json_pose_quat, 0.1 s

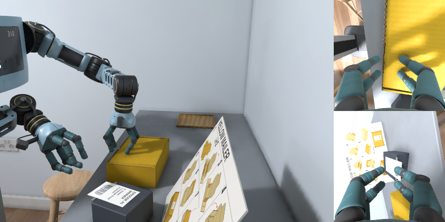R 403 -179 152, 79 -31 -53, -49 20 -85, 19, tips 19 -18 131, 19 18 131, -19 18 131, -19 -18 131. L 455 67 91, -10 0 -99, 99 2 -10, 39, tips 19 28 131, 19 -27 131, -19 -27 131, -19 26 131. Base. Camera 723 -844 501, -11 95 -28, 99 12 0
{"right": {"position": [0.403, -0.179, 0.152], "rotation": [0.274, -0.490, 0.725, -0.400], "gripper": 0.019, "thumb": [0.019, -0.018, 0.131], "index": [0.019, 0.018, 0.131], "middle": [-0.019, 0.018, 0.131], "ring": [-0.019, -0.018, 0.131]}, "left": {"position": [0.455, 0.067, 0.091], "rotation": [0.037, -0.701, -0.711, 0.037], "gripper": 0.039, "thumb": [0.019, 0.028, 0.131], "index": [0.019, -0.027, 0.131], "middle": [-0.019, -0.027, 0.131], "ring": [-0.019, 0.026, 0.131]}, "base": [0.000, 0.000, 0.000]}

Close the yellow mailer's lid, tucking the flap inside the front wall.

{"right": {"gripper": 0.020, "thumb": [0.019, -0.017, 0.131], "ring": [-0.019, -0.019, 0.131]}, "left": {"rotation": [0.036, -0.701, -0.712, 0.037], "gripper": 0.044, "thumb": [0.019, 0.032, 0.132], "index": [0.019, -0.028, 0.132], "middle": [-0.019, -0.027, 0.132], "ring": [-0.019, 0.028, 0.131]}}
